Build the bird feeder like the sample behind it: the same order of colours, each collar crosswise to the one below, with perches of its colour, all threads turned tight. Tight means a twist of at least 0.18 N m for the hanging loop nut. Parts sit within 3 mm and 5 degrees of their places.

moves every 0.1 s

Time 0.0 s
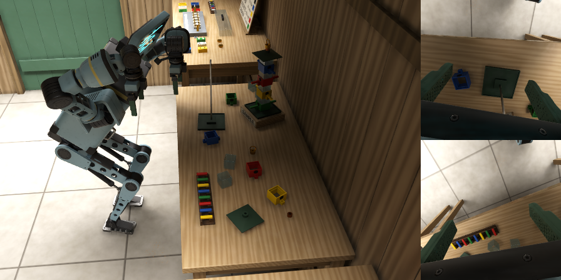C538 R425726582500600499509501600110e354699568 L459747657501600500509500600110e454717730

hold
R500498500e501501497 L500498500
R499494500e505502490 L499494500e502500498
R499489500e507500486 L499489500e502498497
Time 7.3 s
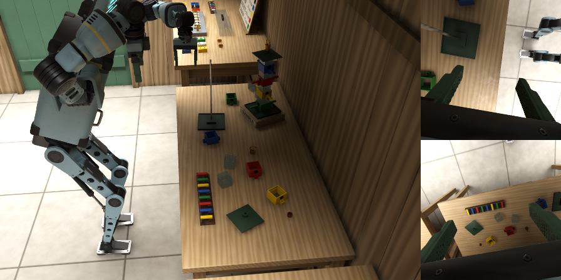C538 R437672554501600500491500600110e379654518 L469736688501597477400500498080e420691760

L527530528496469500500
L532530525495468499500
L535530524496468498500
L537530522496469497500
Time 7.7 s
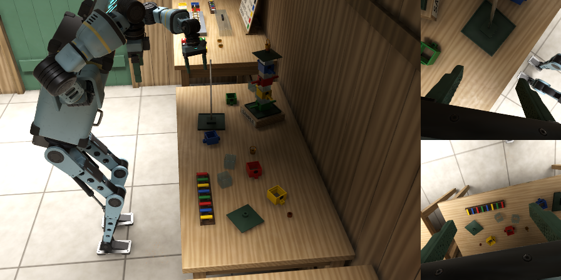C538 R437672554501600500491500600110e379654518 L482750699514596474413499451080e417698765

L539529521496469496500
L541530521497469496500e506510495
L541529521498469496500
L541529521498469496500
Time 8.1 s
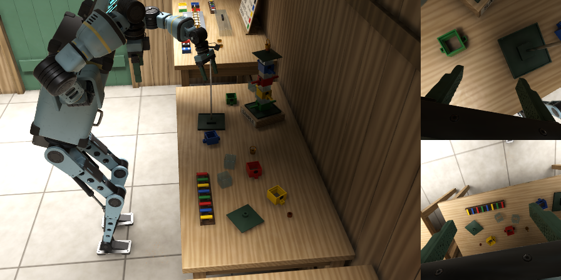C538 R437672554501600500491500600110e379654518 L500763709530593480445500417080e420703763

L540529521498469495500
L540530522499469495500
L538530522499470495500
L530531517500475496500
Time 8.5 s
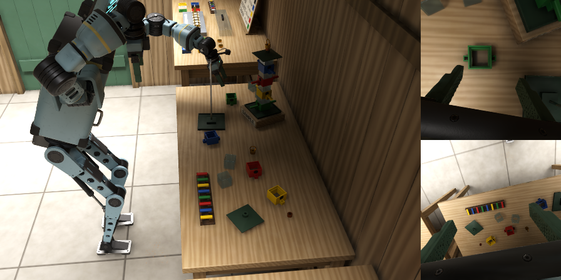C538 R437672554501600500491500600110e379654518 L517776719542590495488499401080e426710756

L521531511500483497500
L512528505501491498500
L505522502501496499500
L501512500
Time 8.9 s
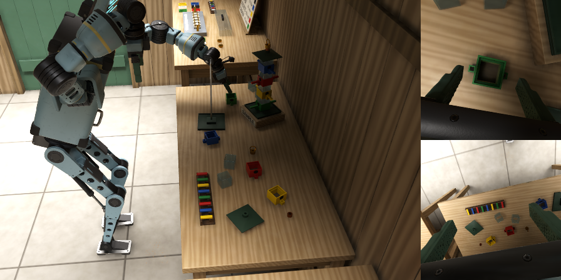C538 R437672554501600500491500600110e379654518 L523788722545589503506500400080e430717749

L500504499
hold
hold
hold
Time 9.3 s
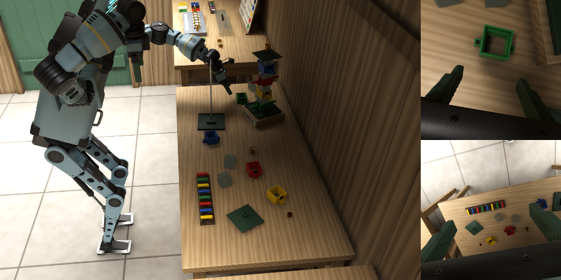C538 R437672554501600500491500600110e379654518 L523790722545589503506500400080e430718749

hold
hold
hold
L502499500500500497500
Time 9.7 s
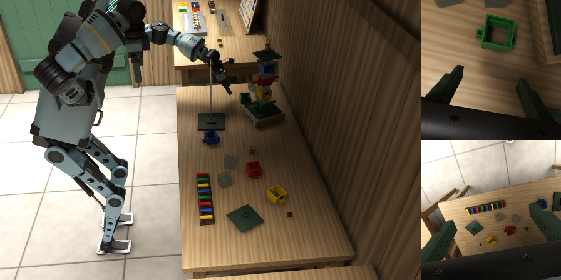C538 R437672554501600500491500600110e379654518 L523790722545589503506500400080e430718749

L504499500500500494500
L504500500501500492500e497498505
L505500501501500490500e497498506
L506500501501499489500
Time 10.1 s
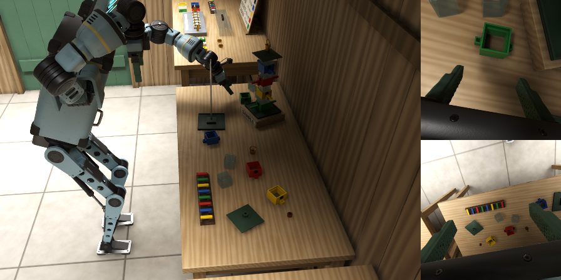C538 R437672554501600500491500600110e379654518 L525789722556583503506500400080e429717751

L505500501501499489500
L505499500500500489500
L505500500501500489500
L505499500501500489500
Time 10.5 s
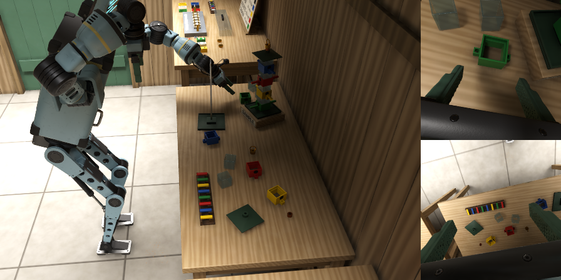C538 R437672554501600500491500600110e379654518 L527789722569573504506500400080e427720754

L505498500501500489500
L505499500501500491500
L504500501500500493500
L502499501500500496500
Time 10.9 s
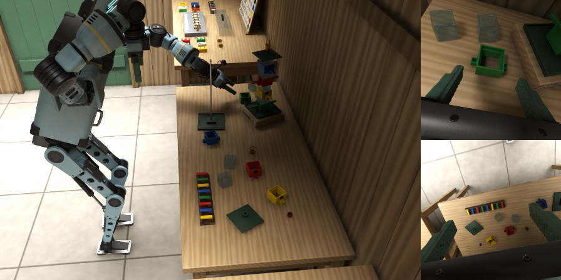C538 R437672554501600500491500600110e379654518 L529789722578563505506500400080e425724755

hold
hold
hold
L510501500500499500500
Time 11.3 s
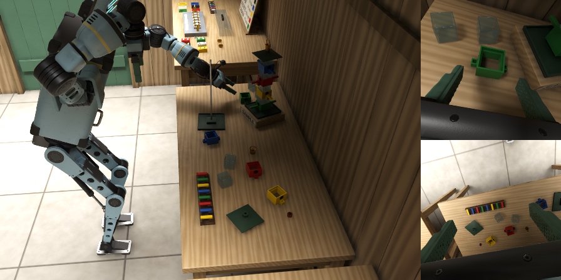C538 R437672554501600500491500600110e379654518 L530789722578562505506500400080e424725755

L520501500500498500500
L523501500
L521501501500499500500
L513500501e508499486
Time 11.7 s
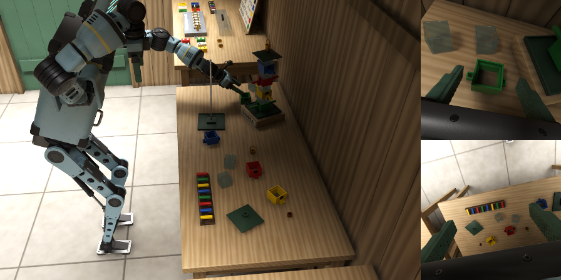C538 R437672553501600500491500600110e379654518 L539789722578562506508500400080e429726747

L504500500e504498495
Le501499500
hold
hold
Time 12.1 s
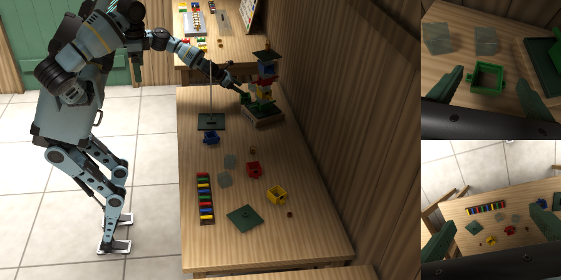C538 R437672554501600500491500600110e379654518 L539789722578562507508500400080e430725746

hold
L503507500
L507513501
L511519501
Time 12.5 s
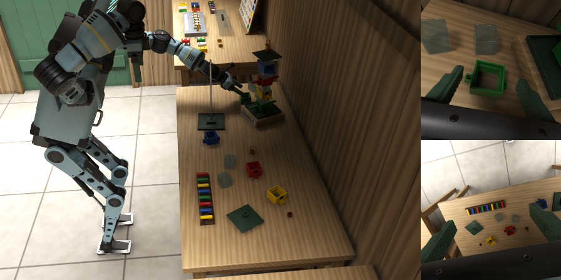C538 R437672554501600500491500600110e379654518 L542793722578562506508500400080e431727743

L512521502
L511521501
L509516501
L506510500
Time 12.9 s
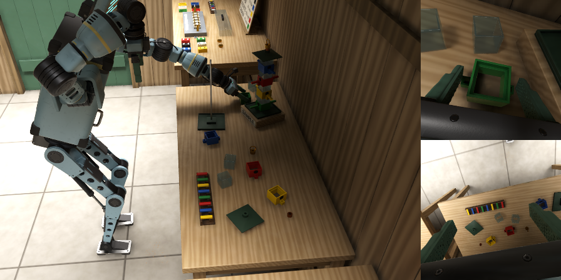C538 R437672554501600500491500600110e379654518 L546801723578562506508500400080e434734732

L504506500500499499460
L502502501500499499460
L500501500500500500460
L500500501500500500460
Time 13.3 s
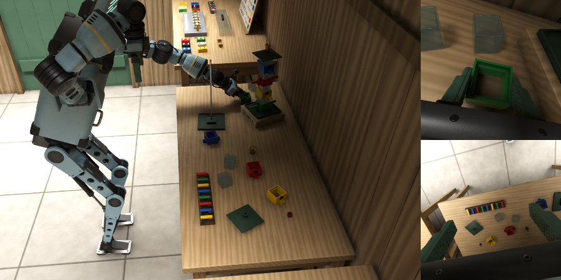C538 R437672554501600500491500600110e379654518 L547802723579561507509500400055e434735729

L500500500500500500490
L500500500500500500490
L500498500500500500490
L500489500
L500478500
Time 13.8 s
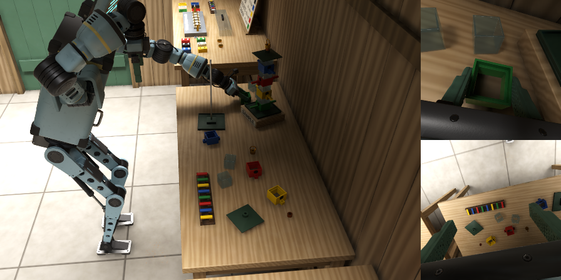C538 R437672554501600500491500600110e379654518 L547800723579561507509500400055e434734730

L498468499500499501500e500475520
L494464498499496503500
L486465496498490506500
L477470494496484508500
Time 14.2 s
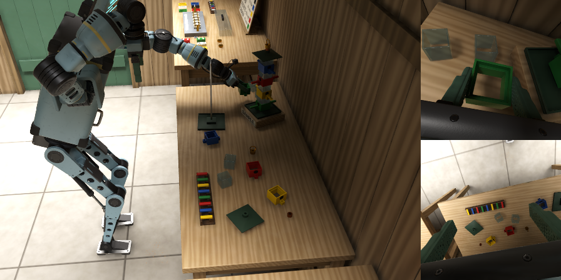C538 R437672554501600500491500600110e379654518 L544785722575565512516499401055e434723739

L469472493496479509500
L463475493496476509500
L458482495498473507500e501481502
L455490497501471505500e503486497
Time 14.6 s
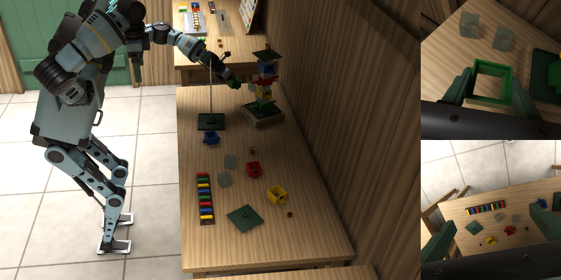C538 R437672554501600500491500600110e379654518 L528775720560573532550498413055e433714743

L452502499503470503500
L451513501505471500500
L453520503508473496500
L457526503509476494500
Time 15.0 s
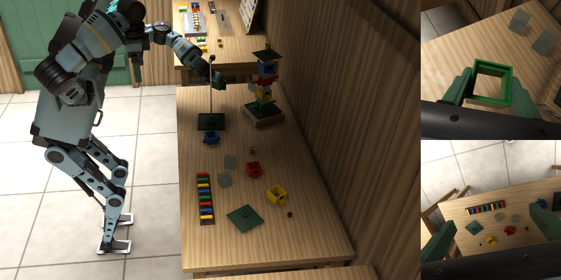C538 R437672554501600500491500600110e379654518 L507778720541569559581501442055e434715741

L467531502508482495500
L478534501506488497500
L488531501503493498500
L495526500
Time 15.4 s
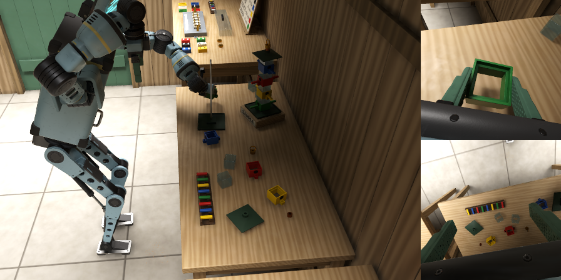C538 R437672554501600500491500600110e379654518 L497792721532561572591500459055e435726736

L499515500
hold
hold
L500505500
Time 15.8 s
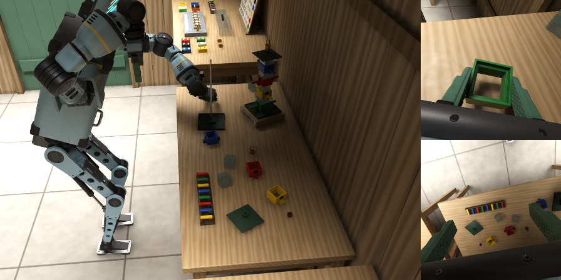C538 R437672554501600500491500600110e379654518 L497796721532561572591500459055e434728735

L500511500
L500513500
L500510500
L500508500
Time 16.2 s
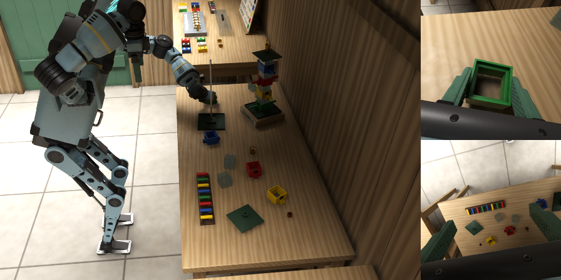C538 R437672554501600500491500600110e379654518 L497800721532561572591500459055e434731734

L500507500
L500504500
L500502500
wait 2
L500501500
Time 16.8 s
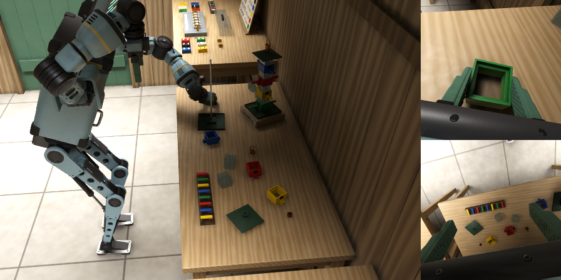C538 R437672554501600500491500600110e379654518 L497802721533561572591499459055e434732733

L500501500500500501525e501497498
hold
hold
hold
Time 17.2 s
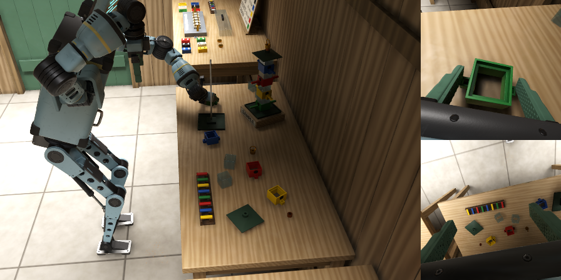C538 R437672554501600500491500600110e379654518 L497802721532561572591500459080e434731732

L499498499
L498491496
L497483491
L494474486
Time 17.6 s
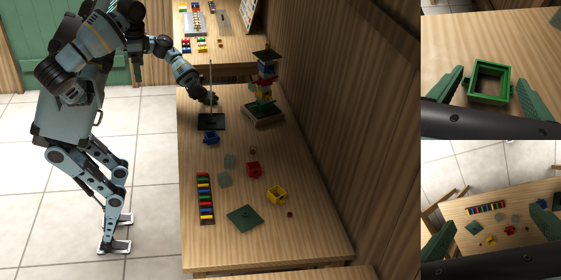C538 R437672554501600500491500600110e379654518 L496798719532561572591500459080e435729733

L490469483
L485470489498500501500e501480509
L479475498497500502500e499474516
L471479511495500502500e492475529
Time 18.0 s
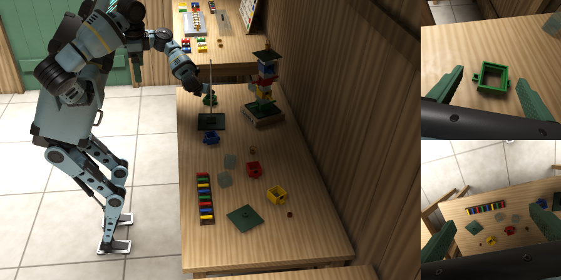C538 R437672553501600500491500600110e379654518 L489785715532563570591500459080e435720737

L464481521494500503500e483481541
L460481526493499503500e475484547
L458482527492499504500e471485546
L458481528492500504500
